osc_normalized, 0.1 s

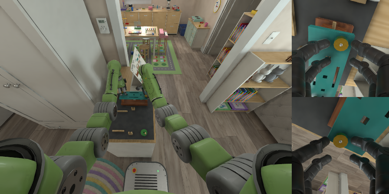R 644 -12 121, 3 -6 -100, 86 50 0, 34, tips 18 -25 146, 18 25 146, -18 25 146, -18 -25 146. L 674 197 122, 1 -7 -100, 98 19 0, 34, tips 18 25 147, 18 -25 147, -18 -25 147, -18 25 146. Base. Camera 123 -9 751, 62 2 -79, 2 -100 -1

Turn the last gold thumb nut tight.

[0.014, 0.016, 0.000, 0.002, 0.001, 0.328, 0.46, 0.000, 0.000, 0.000, 0.000, 0.000, 0.000, 0.000, 0.000, 0.000, 0.000, 0.000, 0.000, 0.018, 0.015, -0.002, 0.000, 0.001, 0.334, 0.46, 0.000, 0.000, 0.000, 0.000, 0.000, 0.000, 0.000, 0.000, 0.000, 0.000, 0.000, 0.000, 0.000, 0.000, 0.000]
